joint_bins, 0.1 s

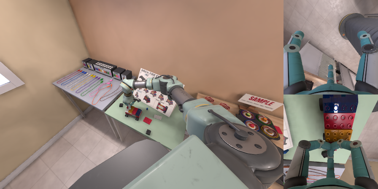R joints 71 29 -92 70 -128 87 100, 573 -209 77, 0 0 -100, -13 99 0, 0, tips 0 -8 129, 6 3 129, -7 3 130. L joints 128 86 -94 131 -127 150 -88, 271 408 429, 0 0 -100, 26 -97 0, 142, tips 0 82 147, 71 -41 147, -71 -41 147. Torso joints 467. Base. Head -31 45. Camera 95 -40 725, 60 -36 -71, -51 -86 0

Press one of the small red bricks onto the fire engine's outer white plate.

130 129 128 131 128 130 128 4 128 123 130 134 131 130 123 131 130 128 128 128 128 128 128 128 255 128 128 128 128 128 128 128 128 128 128 128 128 128 128 128
